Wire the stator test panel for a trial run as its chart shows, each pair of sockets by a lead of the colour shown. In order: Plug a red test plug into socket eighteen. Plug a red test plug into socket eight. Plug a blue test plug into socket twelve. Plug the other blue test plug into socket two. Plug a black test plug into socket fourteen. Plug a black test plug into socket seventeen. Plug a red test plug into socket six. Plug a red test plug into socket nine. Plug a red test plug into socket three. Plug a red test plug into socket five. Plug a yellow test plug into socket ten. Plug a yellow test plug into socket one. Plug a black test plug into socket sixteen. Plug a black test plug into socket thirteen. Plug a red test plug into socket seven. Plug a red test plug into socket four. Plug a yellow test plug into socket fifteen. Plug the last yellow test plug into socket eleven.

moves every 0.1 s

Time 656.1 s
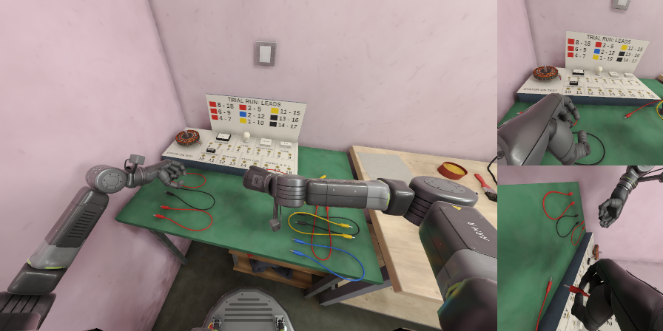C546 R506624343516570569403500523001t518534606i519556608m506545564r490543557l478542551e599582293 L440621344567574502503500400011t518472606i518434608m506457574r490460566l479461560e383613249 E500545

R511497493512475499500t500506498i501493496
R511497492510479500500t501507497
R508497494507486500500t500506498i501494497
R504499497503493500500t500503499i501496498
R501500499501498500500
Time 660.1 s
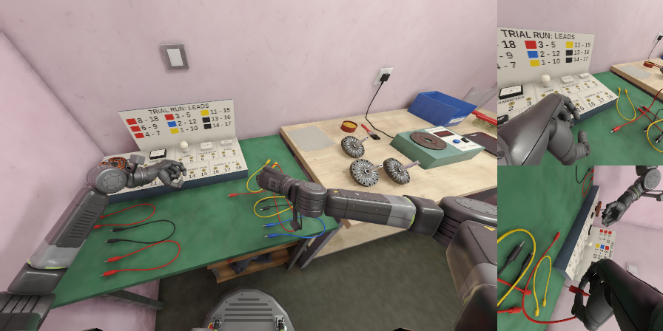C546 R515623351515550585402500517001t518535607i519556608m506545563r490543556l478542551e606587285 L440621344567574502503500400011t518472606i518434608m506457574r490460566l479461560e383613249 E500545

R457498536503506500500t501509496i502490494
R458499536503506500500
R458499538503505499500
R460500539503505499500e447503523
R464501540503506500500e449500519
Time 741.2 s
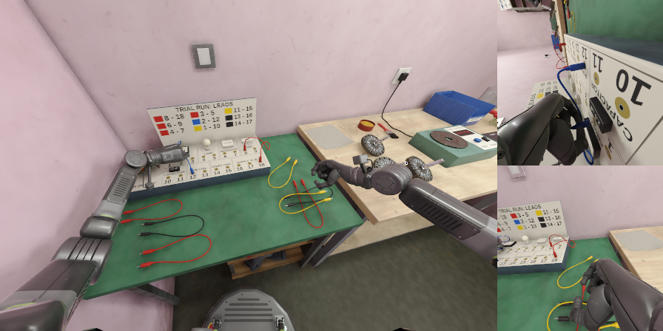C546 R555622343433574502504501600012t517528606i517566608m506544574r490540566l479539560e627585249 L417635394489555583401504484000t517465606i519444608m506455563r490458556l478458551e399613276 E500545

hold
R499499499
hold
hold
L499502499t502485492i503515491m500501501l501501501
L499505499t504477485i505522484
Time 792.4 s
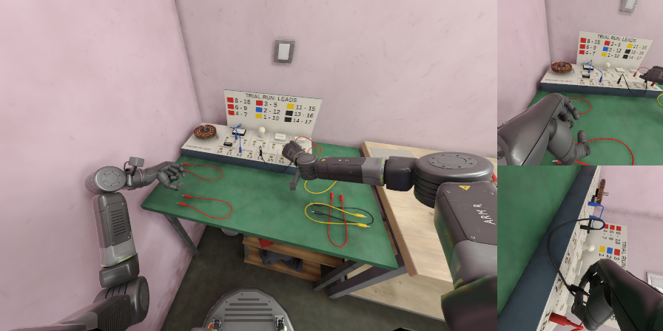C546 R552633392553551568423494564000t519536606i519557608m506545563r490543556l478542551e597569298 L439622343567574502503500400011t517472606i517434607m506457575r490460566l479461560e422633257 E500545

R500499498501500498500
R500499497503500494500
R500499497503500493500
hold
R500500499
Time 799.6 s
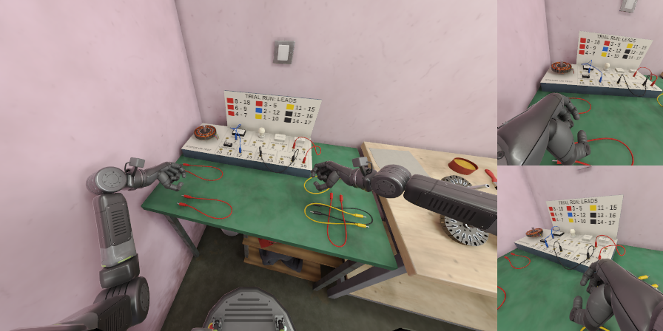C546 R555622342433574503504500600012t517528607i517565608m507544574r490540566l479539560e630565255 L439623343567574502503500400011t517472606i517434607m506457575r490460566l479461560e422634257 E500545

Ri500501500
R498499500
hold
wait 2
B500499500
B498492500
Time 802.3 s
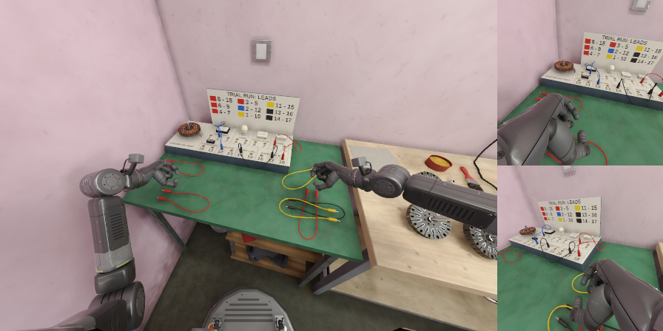C546 R555623342433574503504500600012t517528607i518566608m507544574r490540566l479539560e630566255 L433621346563575518529499404011t517472606i517434607m506457575r490460566l479461560e420634254 E500545

L482493506498469502500e502502496
L481495507498469502500e503501500
L482497507498469501500e501499502
L482500507498469501500e503499504
L482503507498468501500e499498506
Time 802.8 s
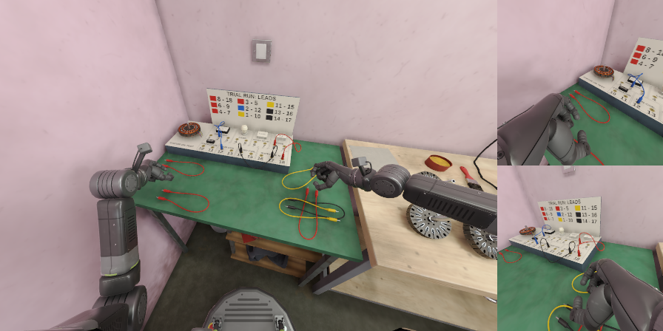C546 R555623342433574503504500600012t517528607i518566608m507544574r490540566l479539560e630565255 L423619350544578545574497433011t517472606i517434607m506457575r490460566l479461560e421635254 E500545

L483507507497468500500e504498509
L484510507497468500500e501497511
L486513506497469500500e505497513
L487515505497469500500e503496514
L489516504498468500500e510496517
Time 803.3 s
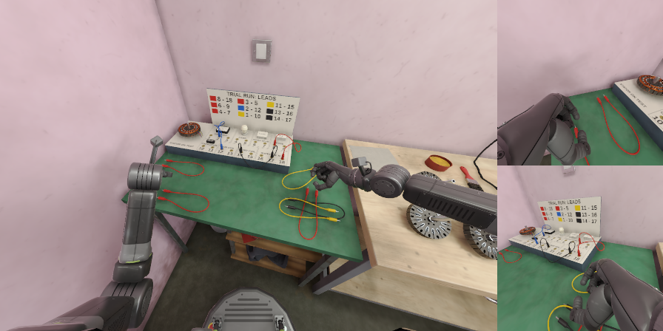C546 R555623342433574503504500600012t517528607i518566608m507544574r490540566l479539560e630565255 L415624354516580557598495480011t517472606i517434607m506457575r490460566l479461560e423633259 E500545

L490517504498468500500e518496519
L492519503498469499500e525496520
L494518503498469498500e526494522
L495519502498469498500e525491523
L495520502498468498500
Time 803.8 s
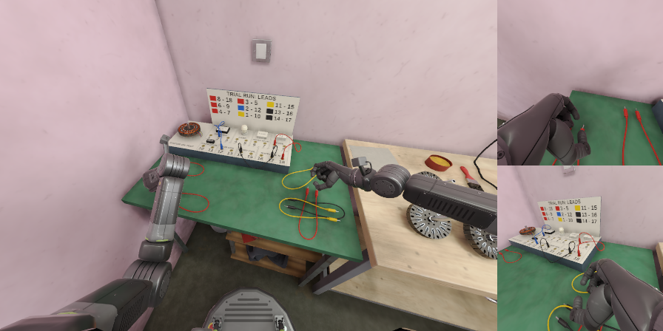C546 R555623342433574503504500600012t517528607i518566608m507544574r490540566l479539560e630565255 L410633356486582555594494533011t517472606i517434607m506457575r490460566l479461560e433630269 E500545

L495520502498469498500
L497520501498469498500
R499499499 L497520501499469498500e516481528
L498520501499469498500e509478529
L497519501499469498500
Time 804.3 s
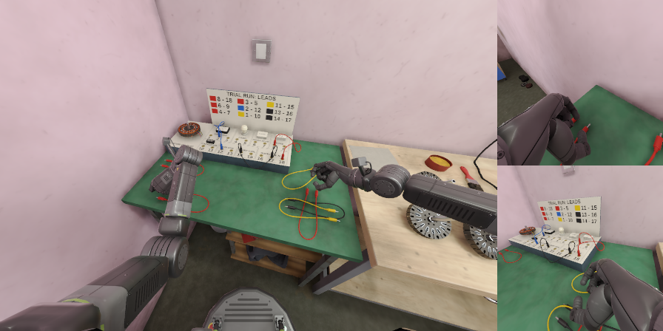C546 R555623342433574503504500600012t517528607i518566608m507544574r490540566l479539560e629565255 L408644356463584539564493577011t517472606i517434607m506457575r490460566l479461560e442622282 E500545

L498520500499469497500
L499518500500474497500
L500516499500481498500
L500510499500489499500e496488511
L499506499e494495504
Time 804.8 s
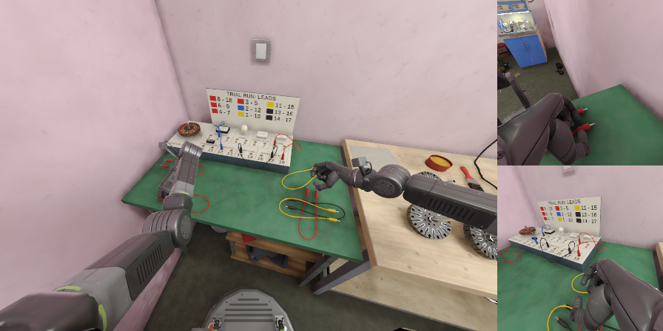C546 R555623342433574503504500600012t517528607i518566608m507544574r490540566l479539560e630565254 L408652356453586521529492595011t517472606i517434607m506457575r490460566l479461560e444611293 E500545

hold
hold
hold
hold
L499505500501499499500
L498511501501497499500
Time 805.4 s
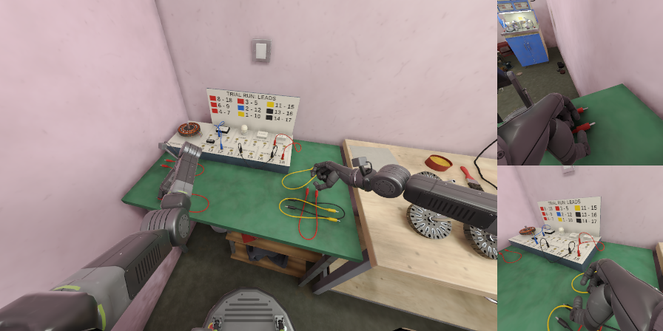C546 R555623342433574503504500600012t517528607i518566608m507544574r490540566l479539560e630565255 L407654356454586521528491596011t517472606i517434607m506457575r490460566l479461560e443610294 E500545

L498512501
L499509500t500498500i500502500
L499509498t500495500i500503501
L498507498i500503501
L498502500i500504501
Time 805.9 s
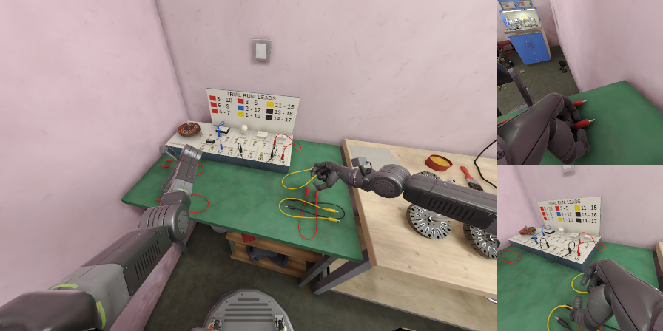C546 R555623342433574503504500600012t517528607i518566608m507544574r490540566l479539560e629565255 L407658356453586520525491596005t517468606i518438607m506457575r490460566l479461560e443608295 E500545

L499503500t500498500i500504501
Lt500498500i500504501
L500503500t500498500i500504501
Lt500501500i500500501
Lt501497498i501502499m500500498r500500498l500500498
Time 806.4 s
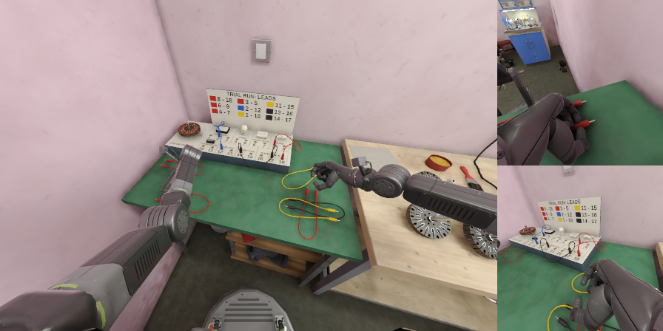C546 R555623342433574503504500600012t517528607i518566608m507544574r490540566l479539560e629565255 L407658356453586520525491596001t517466607i519443607m506457575r490460566l479461560e442608296 E500545

Lt501493496i501505497m500500497r500500497l501500497
L499503500t501492496i501506497m500500497
Lt501492497i501508497m500500497r500500497l501499497
L499500500t501492497m500500497r500500497
L500496500m500500497r500500497l500500498
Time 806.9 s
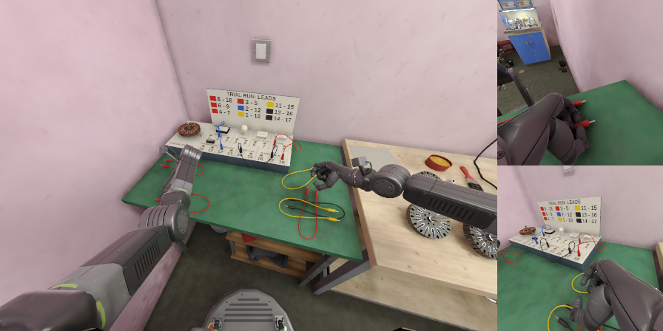C546 R555623342433574503504500600012t517528607i518566608m507544574r490540566l479539560e629565255 L407658356454586520525491596000t518465606i519443607m507456570r490460562l479460556e442608296 E500545

L500490500t501492496m500500497r500500497l500500498
L501484499m500500497l500500498
L503481498500503499500t500495498i501505498m500500497r500499497l500499498
L504481498499509497500t500497499i501504498m500500497l500499498e512509492
L504481497498517495500e516514487
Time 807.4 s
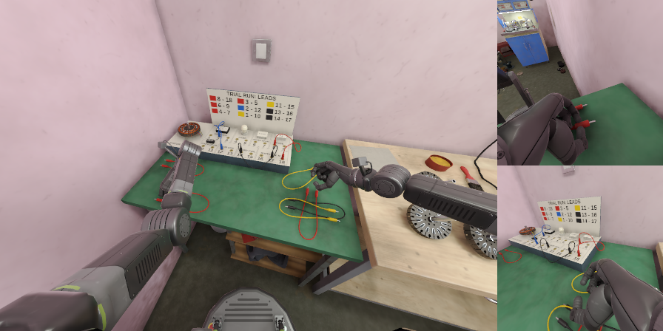C546 R555623342433574503504500600012t517528607i518566608m507544574r490540566l479539560e630565254 L408651356456587522530491595000t517465606i519443608m507456565r490459558l479460552e445611293 E500545

L505482496497523493500m500499498r499499499l500499499e513518482
L507483496496527493500t501495498i501505497e506518481
L509484497494529493500t500496499i500504498r500498499e503516483
L510485497493529494500e502514485
L510486496493529494500t501496498e501512487
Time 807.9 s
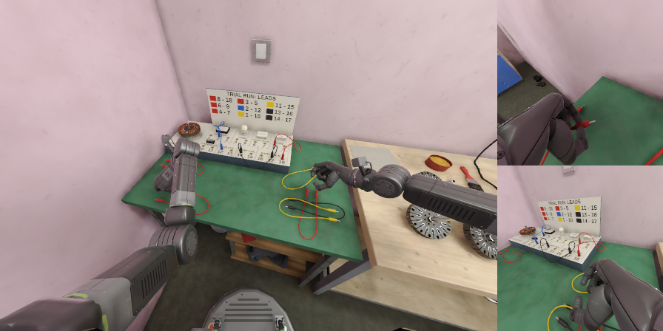C546 R555623342433574503504500600012t517528607i518566608m507544574r490540566l479539560e630565255 L413643355479593529567492573001t517465607i518443608m507455563r490457556l478459551e448619285 E500545

L511487496493529494500t501496498e500510488
L512488496492529495500e499508490
L513489496492529496500e499507491
L513489496492529497500e499506493
L514489496491529498500e499505494
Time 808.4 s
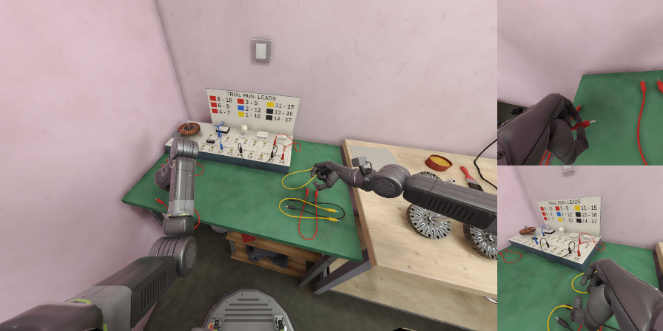C546 R555623342433574503504500600012t517528607i518566608m507544574r490540566l479539560e630565255 L420638353500598522594493533000t518465606i518443608m507455563r490457556l478459551e448623280 E500545

L514490496490529499500e498504495
L514491496491529499500e498503496
L514492496491529500500e498503495
L515493496491528501500
L516493496491528502500
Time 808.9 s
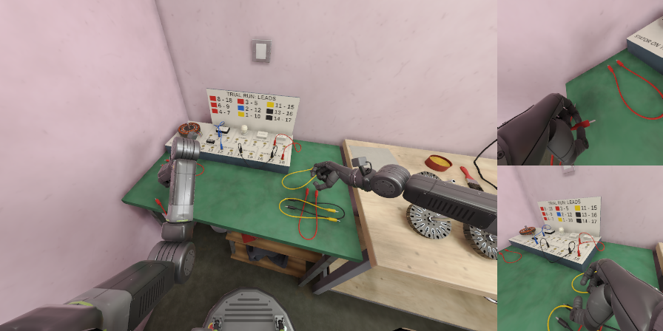C546 R555623342433574503504500600012t517528607i518566608m507544574r490540566l479539560e630565255 L428634351507600504599494486000t518465606i518443608m507455563r490457556l478459551e447625278 E500545

L516493495491529503500
L516494495492529503500
L516494496492529504500
L516494496492529505500
L516495496493529506500
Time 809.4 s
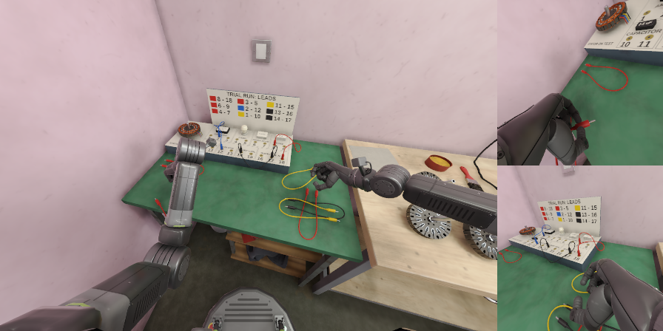C546 R555623342433574503504500600012t517528607i518566608m507544574r490540566l479539560e630565255 L436631349497599488580495441000t518465606i518443608m507455563r490457556l478459551e443626276 E500545

L517495495494529506500
L517495495495529507500
L517495496495529507500
L516496496496528508500
L516497496497528508500
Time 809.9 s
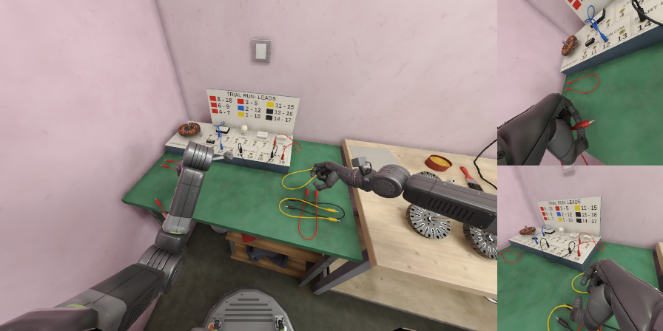C546 R555623342433574503504500600012t517528607i518566608m507544574r490540566l479539560e629565255 L444629347477596485543496410001t518465606i518443608m507455563r490457556l478459551e439627275 E500545

L517497495498529508500
L517497495498529509500
L517496495499529509500
L517497496500528509500
L518497495502529508500e482501496
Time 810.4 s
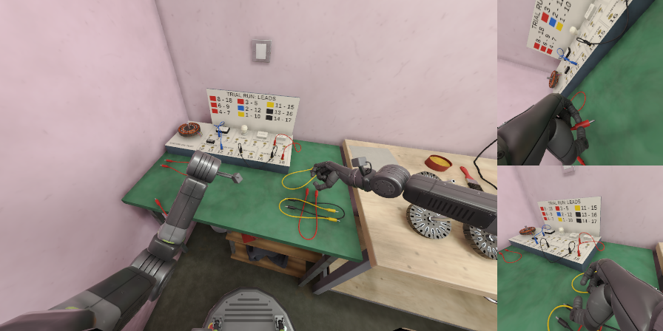C546 R555623342433574503504500600012t517528607i518566608m507544574r490540566l479539560e629565255 L453628345458591499495497400001t518465606i518443608m507455563r490457556l478459551e433629272 E500545

L517498495502529508500t500497499i501505497e475498497
L517498495503529508500e475497497
L516497495504528508500t500495498i501506496
L517498495504528507500t500494497i501507496
L517498495505529506500t500495498i501506497
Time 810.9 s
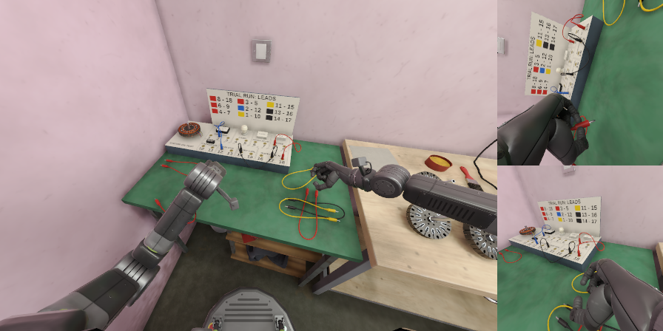C546 R555623342433574503504500600012t517528607i518566608m507544574r490540566l479539560e630565255 L462626344451583527449498414001t517465606i519443607m507455563r490457556l478459551e422628270 E500545

L517498495506529506500t500494497i501507496
L516499495507529506500t501493497
L517499495507529505500t501492497i502508495
L517499495508529504500t501491496i502509494
L516499495508528503500
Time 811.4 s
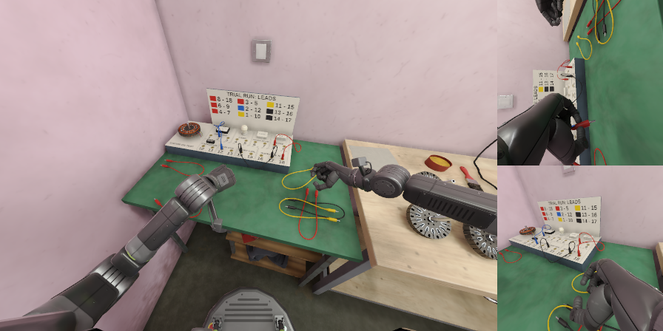C546 R555623342433574503504500600012t517528607i518566608m507544574r490540566l479539560e630565255 L471626343465573558414499450000t518465606i519443608m507455563r490457556l478459551e410625267 E500545

L516499495508528502500
L513499496507523501500
hold
L501499500501504500500t501493497i502508495l500499499
L499499500t500496498i501505496m500499499r499499499
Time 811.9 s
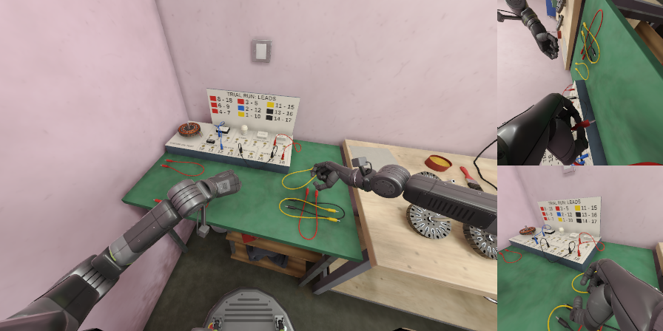C546 R555623342433574503504500600012t517528607i518566608m507544574r490540566l479539560e630565255 L477625342483567573403500477000t518465606i519443608m507455563r490457556l478458551e402622266 E500545

Lt500497499i501505497
Lm500500501
L504500498503509500500r500501501l501501501
L510500496506520500500
L514499496508524500500
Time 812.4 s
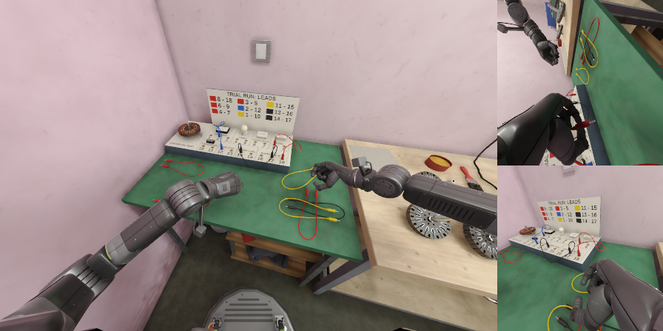C546 R555623342433574503504500600012t517528607i518566608m507544574r490540566l479539560e630565255 L480625342492564576401500489001t518465607i519444607m507455564r490457556l478458551e398619266 E500545

L515499496507521500500t500495498
L511499497504513499500t500496498m500500499r500499499
hold
hold
L499499499500500500500
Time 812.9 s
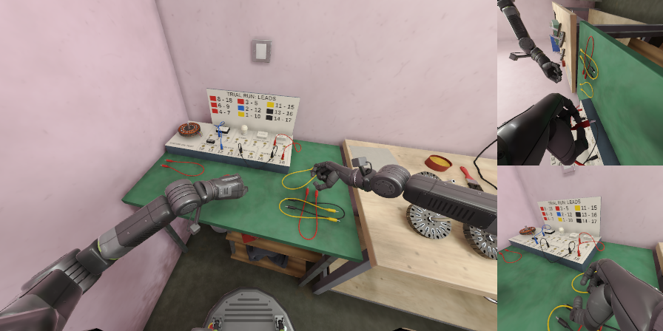C546 R555623342433574503504500600012t517528607i518566608m507544574r490540566l479539560e630565255 L485625341508559580400501509001t517465607i519444607m507455563r490457556l479459551e394615267 E500545

hold
B502501497
B508504485
B518509467
B527513451
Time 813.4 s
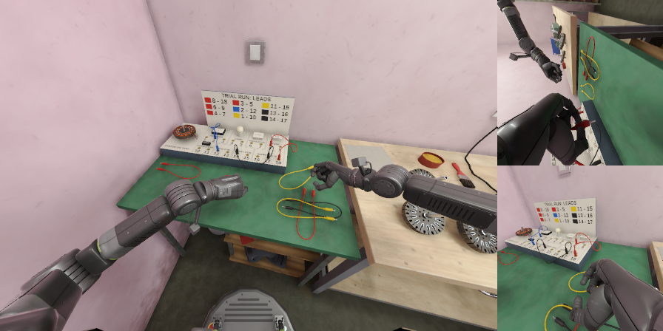C545 R554622343433574503504500600012t517528607i518566608m507544574r490540566l479539560e629566257 L484624341508558581400500509001t517465607i519444607m507455563r490457556l479459551e393615269 E500545

L497502505 B532515443
B533515442
B529514449
B521510462
B510505482
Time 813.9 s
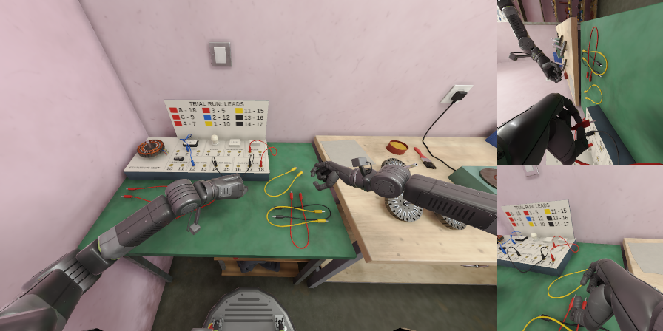C546 R555623341433575503504500600012t517528607i518566608m507544574r490540566l479539560e631565253 L485626340508559580400501509001t517465607i519444607m507455563r490457556l479459551e395615265 E500545

hold
hold
hold
hold
hold
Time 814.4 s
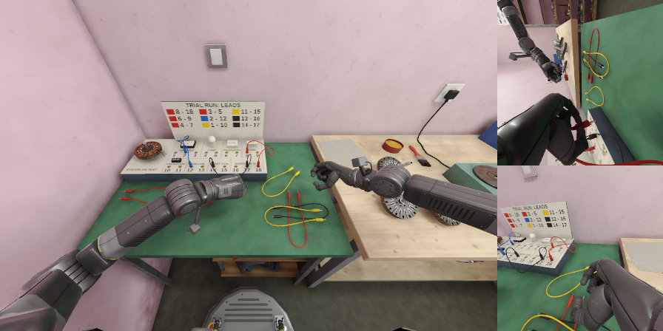C546 R555623342433574503504500600012t517528607i518566608m507544574r490540566l479539560e629566256 L485625341508559581400500509001t517465607i519444607m507455563r490457556l479459551e394615268 E500545

hold
hold
hold
L499498507501494500500
L498497518503488500500
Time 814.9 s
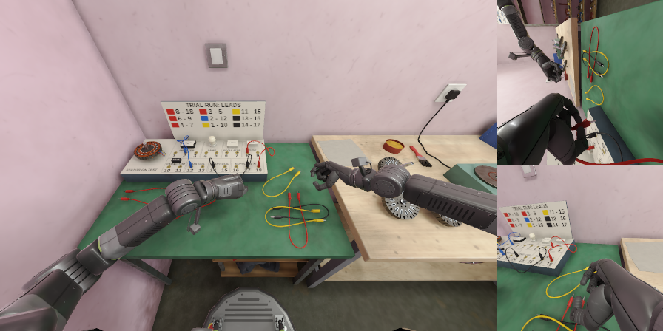C546 R555623342433574503504500600012t517528607i518566608m507544574r490540566l479539560e630565255 L485625342506558581400500507001t517465607i519444607m507455563r490457556l479459551e395616267 E500545

L498496532504484500500
L497495542504484500500
L497494549504484500500t501496499
L495494553504484501500t501495498i501506496
L494494554504484501500t501494498
